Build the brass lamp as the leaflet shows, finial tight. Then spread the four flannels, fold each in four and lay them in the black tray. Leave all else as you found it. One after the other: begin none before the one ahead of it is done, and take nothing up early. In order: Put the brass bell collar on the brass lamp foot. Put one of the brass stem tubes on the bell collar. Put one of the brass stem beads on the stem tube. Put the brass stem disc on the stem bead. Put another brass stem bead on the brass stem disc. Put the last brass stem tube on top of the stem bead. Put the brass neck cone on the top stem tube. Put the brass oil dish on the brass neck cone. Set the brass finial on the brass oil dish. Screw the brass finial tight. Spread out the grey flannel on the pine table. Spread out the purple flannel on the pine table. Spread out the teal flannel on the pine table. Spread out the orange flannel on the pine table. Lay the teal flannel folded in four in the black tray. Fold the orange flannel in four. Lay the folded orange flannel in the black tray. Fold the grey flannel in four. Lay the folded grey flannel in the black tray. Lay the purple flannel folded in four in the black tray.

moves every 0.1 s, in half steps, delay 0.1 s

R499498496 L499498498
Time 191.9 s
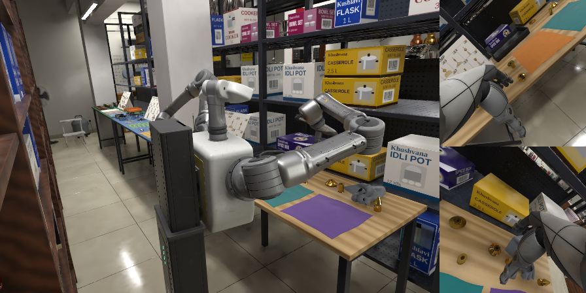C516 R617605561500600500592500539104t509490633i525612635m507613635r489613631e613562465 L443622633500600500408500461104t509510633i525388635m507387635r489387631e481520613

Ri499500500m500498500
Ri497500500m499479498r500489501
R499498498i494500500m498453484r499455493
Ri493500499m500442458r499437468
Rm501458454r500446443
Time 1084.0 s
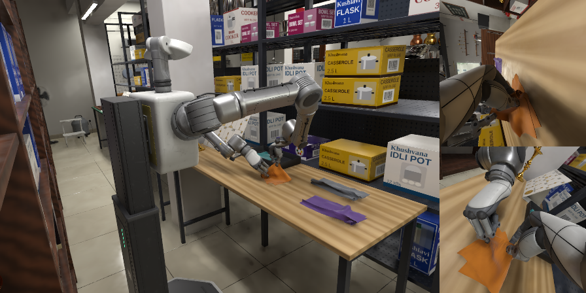C516 R567630595503600501454500589000t517544633i518560634m507548568r488546561e574528504 L553643593568572513481500598000t517457636i520441637m507452572r490456564e450571656

Rt501515494 L500500500t503475490m500500497r500499497
Rt501515494 Lt503475490m500500497
Rt501515494 L499500498t503475490m500499498r500499498
Rt501515494 Lt503475490r499498499
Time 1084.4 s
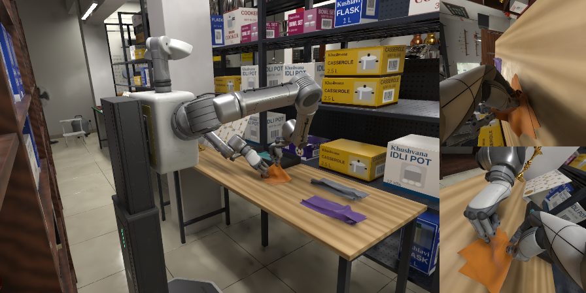C516 R567630595503600501454500589000t517544633i518560634m507548568r488546561e574528504 L554643593568572513481500598000t517457636i520441637m507452568r489455561e450571656

Rt501515494 Lt503475490m500499499
Rt501515494 Lt503475490
Rt501515494 Lt503475490
Rt501515494 Lt503475490
Rt501515494 Lt503475490
Rt501515494 Lt503475490
Rt501515494 Lt503475490
Rt501515494 Lt503475490
Rt501515494 Lt503475490
Rt501515494 Lt503475490
R499494498t501515494 L499494496501498502500t503475490
R497490499t501515494 L497488493500496504500t503475490
R497486499t501515494 L496482489497492508500t503475490
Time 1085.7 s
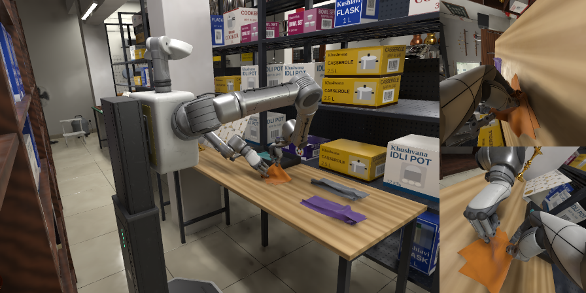C516 R567630595503600501454500589000t517544633i518560634m507548568r488546561e574527504 L553643593567573514480500598000t517457636i520441637m507451567r489454560e451570656

R497482499t501515494 L495478487497490510500t503475490
R497480499t501515494 L494474485497488510500t503475490
R497480499t501515494 L495474487497488510500t503475490
R499480498500498500500t501515494 L495474487496488512500t503475490
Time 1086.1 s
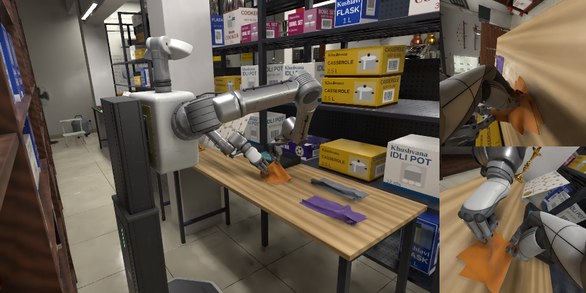C516 R566626595503600501454500589000t517544633i518560634m507548568r488546561e573524504 L552638590561578517472500596000t517457636i520441637m507451567r489454560e453565656

R499480498t501515494 L494474485496488512500t503475490
R499480498t501515494 L497474486497488510500t503475490
R500480500t501515494 L499474487497488510500t503475490
R500478500500498500500t501515494 L499472487496488510500t503475490
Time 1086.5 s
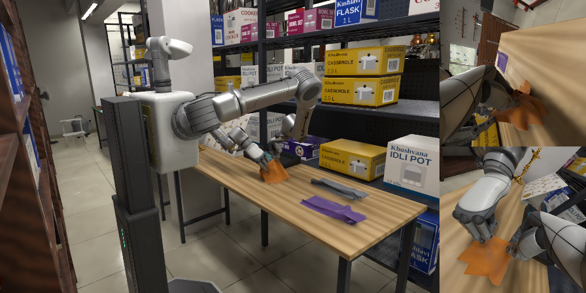C516 R566623595503600501453500588000t517544633i518560634m507548568r488546561e573521504 L552633588552583520464500593000t517457636i520441637m507451567r489454560e457559656

R501478497t501515494 L499470487495486509500t503475490
R501478497t501515494 L500472489497486508500t503475490
R500478500t501515494 L500472489497488508500t503475490
R500478500501500502500t501515494 L499470492497488508500t503475490
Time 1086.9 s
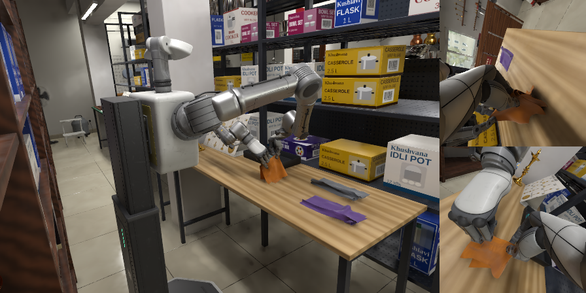C516 R566619595503600501452500588000t517544633i518560634m507548568r488546561e572518503 L552628587544587523454500589000t517457635i520441637m507451567r489454560e460555656

R500480500t501515494 L499470492497490508500t503475490
R500478500t501515494 L500470494498492505500t503475490
R499478498t501515494 L500470496497494503500t503475490
R499480498t501515494 L499468496497496503500t503475490
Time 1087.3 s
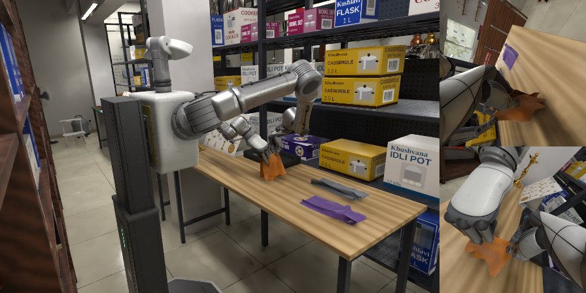C516 R567614596502600501452500588000t517544633i518560634m507548568r488546561e572515503 L552622586538589523448500585000t517457635i520441637m507451567r489454560e462549656

R498480501498500501500t501515494 L499468496499496503500t503475490
R498482501t501515494 L499474496t503475490
R499488498t501515494 L499480498499498503500t503475490
R499494498t501515494 L499488498t503475490
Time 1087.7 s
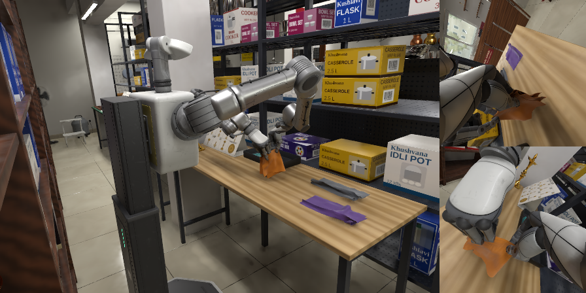C516 R566611596502600501452500588000t517544633i518560634m507548568r488546561e571512503 L552616585536590523446500584000t517457635i520441637m507451567r489454560e463544656

R499496498t501515494 L499496496500500500500t503475490
Rt501515494 L499498496t503475490
Rt501515494 Lt503475490
Rt501515494 Lt503475490
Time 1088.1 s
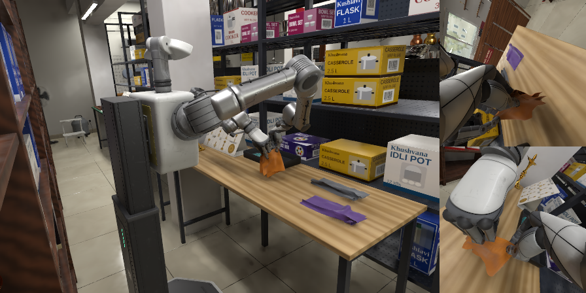C516 R567610596502600501452500588000t518544633i518560634m507548568r488546561e571512503 L552615585535591523446500584000t517457635i520441637m507451567r489454560e463544656

Rt501515494 Lt503475490
Rt501515494 Lt503475490
Rt501515494 Lt503475490
Rt501515494 Lt503475490
Rt501515494 Lt503475490
Rt501515494 Lt503475490
Rt501515494 Lt503475490
Rt501515494 Lt503475490 B502500500
Rt501515494 Lt503475490 B509500500
Rt501515494 Lt503475490 B519500499
R503502501501500502500t501515494 Lt503475490 B528500499
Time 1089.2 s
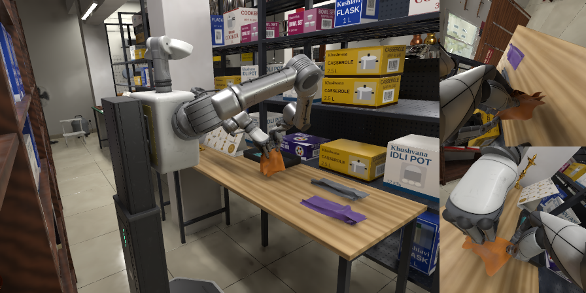C516 R569610597502600501452500588000t518544633i518560634m507548568r488546561e574512505 L554615587536590523446500584000t517457635i520441637m507451567r489454560e466544658

R505504502t501515494 Lt503475490 B535499499
Rt501515494 Lt503475490 B541499499
Rt501515494 Lt503475490 B544499499
Rt501515494 Lt503475490 B544500498
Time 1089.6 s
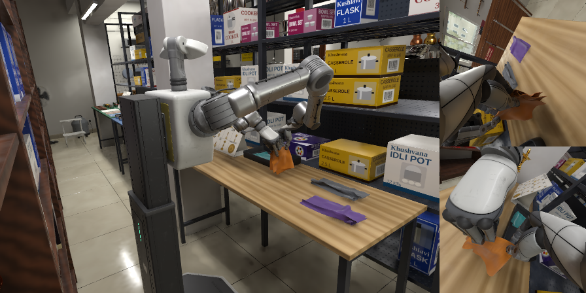C516 R585611606501600501452500588000t518544633i518560634m507548568r488546561e589513513 L570615596535591523446500584000t517457635i520441637m507451567r489454560e481544667

Rt501515494 Lt503475490 B542500498
Rt501515494 Lt503475490 B538499499
Rt501515494 Lt503475490 B532499499
Rt501515494 Lt503475490 B524500499
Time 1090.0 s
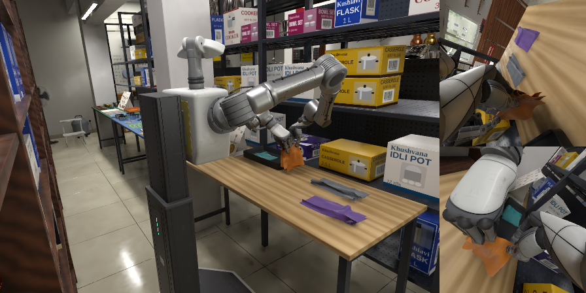C516 R600611615501600501453500588000t518544633i518560634m507548568r488546561e603512521 L585615605535591522446500584000t517457635i520441637m507451567r489454560e496544675

Rt501515494 Lt503475490 B514500499
Rt501515494 Lt503475490
Rt501515494 Lt503475490
Rt501515494 Lt503475490
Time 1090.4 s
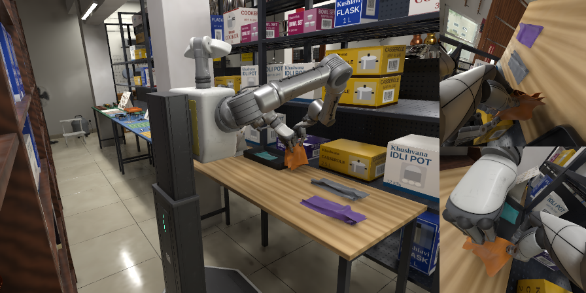C516 R602610616501600501453500588000t518544633i518560634m507548568r488546561e606512523 L588615606536591523447500585000t517457635i520441637m507451567r489454560e499544677

Rt501515494 Lt503475490
Rt501515494 Lt503475490
Rt501515494 Lt503475490
Rt501515494 Lt503475490
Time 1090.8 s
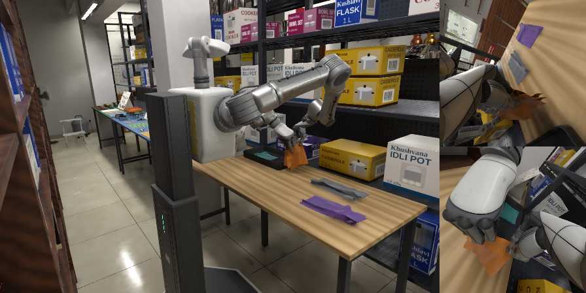C516 R603611616501600501453500588000t518544633i518560634m507548568r488546561e606513523 L588615606536591522447500585000t517457635i520441637m507451567r489454560e500544677

Rt501515494 Lt503475490
Rt501515494 Lt503475490
Rt501515494 Lt503475490
Rt501515494 Lt503475490
